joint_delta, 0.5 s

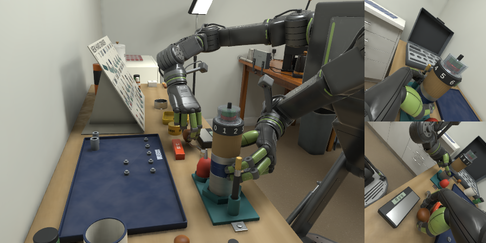R joints 73 60 -84 96 111 -60 -58, 450 -225 36, 0 -1 -100, 9 100 -1, 30, tips 15 23 125, 24 68 126, 6 69 126, -10 40 66, -21 39 60. L joints 90 -1 -127 103 31 -109 -144, 520 24 75, 90 -23 -38, -25 -97 0, 47, tips 14 -16 124, 24 -78 125, 6 -79 125, -10 -43 56, -22 -42 50. Torso joints 365. Base. Camera 859 405 350, -49 -80 -35, -86 51 3

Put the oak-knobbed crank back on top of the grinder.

R554511505520519460532482t502520494i499489496m500491496r500500495l501501496 L498499498499498500501485t501469491i498516496m500517495r500501500l500500500 T501 B500500500
